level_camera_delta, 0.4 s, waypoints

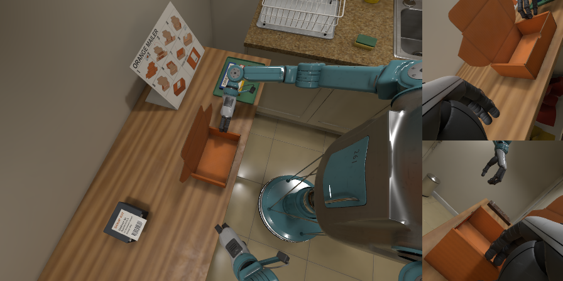R 12 786 391, -13 93 -35, -30 -37 -88, 33, tips 15 24 124, 21 71 125, 4 72 123. L 17 710 -52, 0 100 0, 67 0 -74, 40, tips 15 -20 124, 21 -74 126, 4 -74 125. Base. Camera 1762, -6 92 38, 100 7 0

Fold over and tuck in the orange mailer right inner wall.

R501491502508501495499t500499500i500499500m500499504 L498501501500500500499t500500500i500500500m500500500 B500500500
